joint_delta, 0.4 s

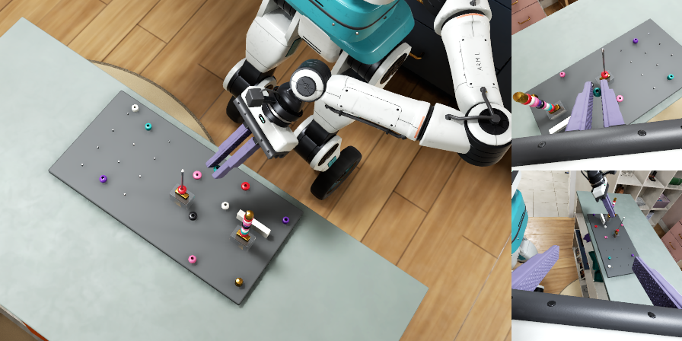R joints 80 90 -47 103 -36 88 -54, 365 -299 387, 21 80 -57, 98 -18 10, 128. L joints 96 49 -99 119 -124 63 65, 549 142 155, 62 -19 -76, -28 -96 0, 14. Torso joints 355. Camera 961 460 1344, -35 -20 -91, -69 72 11

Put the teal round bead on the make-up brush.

R500500500501500500500500 L550411521407579543487486
